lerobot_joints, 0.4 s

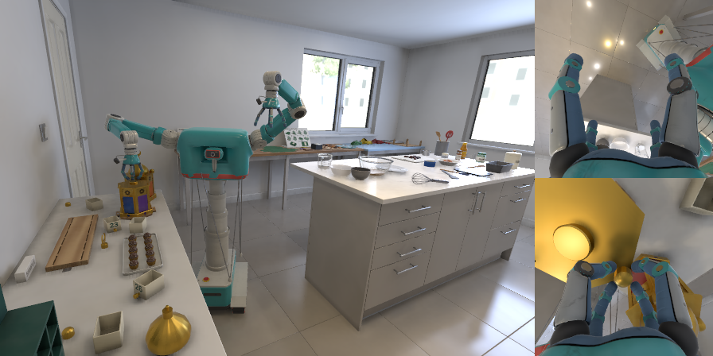R joints 73 105 -70 132 -78 79 25, 315 -397 173, 0 0 -100, -94 -34 0, 33, tips 0 -23 123, 23 0 123, 0 23 123, -23 0 123. L joints 137 77 -95 88 -50 114 -47, 377 319 483, 0 0 -100, 0 -100 0, 126, tips 0 73 123, 73 0 123, 0 -73 123, -73 0 123. Torso joints 417. Base. Camera 1714 241 577, -96 5 -27, 4 100 4
{"right_j1.pos": 73.0, "right_j2.pos": 104.5, "right_j3.pos": -70.2, "right_j4.pos": 132.5, "right_j5.pos": -77.8, "right_j6.pos": 79.3, "right_j7.pos": 24.7, "right_grip.pos": 26, "right_thumb_x.pos": 0.0, "right_thumb_y.pos": -22.9, "right_thumb_z.pos": 122.7, "right_index_x.pos": 22.9, "right_index_y.pos": 0.0, "right_index_z.pos": 122.9, "right_middle_x.pos": 0.0, "right_middle_y.pos": 23.3, "right_middle_z.pos": 123.5, "right_ring_x.pos": -23.0, "right_ring_y.pos": 0.0, "right_ring_z.pos": 123.2, "left_j1.pos": 137.2, "left_j2.pos": 77.1, "left_j3.pos": -94.7, "left_j4.pos": 88.0, "left_j5.pos": -50.4, "left_j6.pos": 113.6, "left_j7.pos": -46.9, "left_grip.pos": 100, "left_thumb_x.pos": 0.0, "left_thumb_y.pos": 72.7, "left_thumb_z.pos": 123.1, "left_index_x.pos": 72.8, "left_index_y.pos": 0.0, "left_index_z.pos": 123.1, "left_middle_x.pos": 0.0, "left_middle_y.pos": -72.8, "left_middle_z.pos": 123.1, "left_ring_x.pos": -72.8, "left_ring_y.pos": 0.0, "left_ring_z.pos": 123.1, "t1.pos": 417.3, "forward.pos": 0.0, "left.pos": 0.0, "turn_left.pos": 0.0}

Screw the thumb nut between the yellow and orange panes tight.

{"right_j1.pos": 74.5, "right_j2.pos": 104.7, "right_j3.pos": -71.6, "right_j4.pos": 132.5, "right_j5.pos": -77.6, "right_j6.pos": 79.1, "right_j7.pos": -25.1, "right_grip.pos": 26, "right_thumb_x.pos": 0.0, "right_thumb_y.pos": -23.0, "right_thumb_z.pos": 122.7, "right_index_x.pos": 23.0, "right_index_y.pos": 0.0, "right_index_z.pos": 122.8, "right_middle_x.pos": 0.0, "right_middle_y.pos": 22.6, "right_middle_z.pos": 123.5, "right_ring_x.pos": -22.4, "right_ring_y.pos": 0.0, "right_ring_z.pos": 123.1, "left_j1.pos": 137.3, "left_j2.pos": 77.0, "left_j3.pos": -94.7, "left_j4.pos": 87.9, "left_j5.pos": -50.4, "left_j6.pos": 113.7, "left_j7.pos": -46.9, "left_grip.pos": 100, "left_thumb_x.pos": 0.0, "left_thumb_y.pos": 72.7, "left_thumb_z.pos": 123.1, "left_index_x.pos": 72.8, "left_index_y.pos": 0.0, "left_index_z.pos": 123.1, "left_middle_x.pos": 0.0, "left_middle_y.pos": -72.8, "left_middle_z.pos": 123.1, "left_ring_x.pos": -72.8, "left_ring_y.pos": 0.0, "left_ring_z.pos": 123.1, "t1.pos": 416.5, "forward.pos": 0.0, "left.pos": 0.0, "turn_left.pos": 0.0}
